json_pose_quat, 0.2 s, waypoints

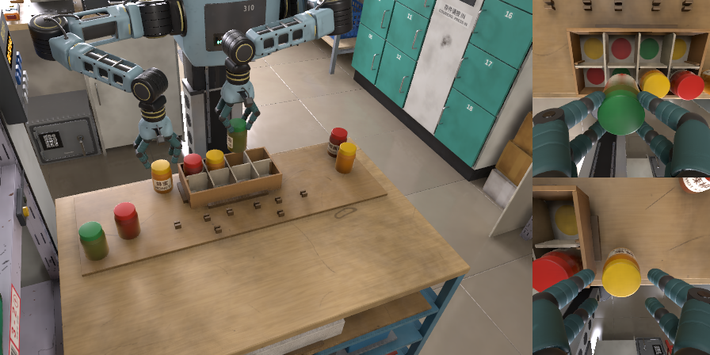R 357 -326 119, 0 0 -100, -6 -100 0, 56, tips 18 -36 131, 19 36 131, -19 36 131, -19 -36 131. L 381 -107 193, 0 0 -100, -6 -100 0, 32, tips 19 24 130, 19 -24 131, -19 -23 131, -19 23 131. Base. Camera 1296 -497 855, -67 36 -65, 43 90 5
{"right": {"position": [0.357, -0.326, 0.119], "rotation": [0.002, 0.999, -0.032, -0.002], "gripper": 0.056, "thumb": [0.018, -0.036, 0.131], "index": [0.019, 0.036, 0.131], "middle": [-0.019, 0.036, 0.131], "ring": [-0.019, -0.036, 0.131]}, "left": {"position": [0.381, -0.107, 0.193], "rotation": [0.000, 1.000, -0.031, -0.001], "gripper": 0.032, "thumb": [0.019, 0.024, 0.130], "index": [0.019, -0.024, 0.131], "middle": [-0.019, -0.023, 0.131], "ring": [-0.019, 0.023, 0.131]}, "base": [0.000, 0.000, 0.000]}

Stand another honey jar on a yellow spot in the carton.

{"right": {"position": [0.357, -0.327, 0.105], "gripper": 0.047, "thumb": [0.018, -0.031, 0.131], "index": [0.019, 0.031, 0.131], "middle": [-0.019, 0.031, 0.131], "ring": [-0.019, -0.031, 0.131]}, "left": {"position": [0.381, -0.107, 0.178], "rotation": [-0.005, 0.999, -0.031, -0.003], "gripper": 0.017, "thumb": [0.018, 0.004, 0.123], "index": [0.019, 0.008, 0.117], "middle": [-0.019, 0.007, 0.117], "ring": [-0.019, -0.007, 0.118]}}
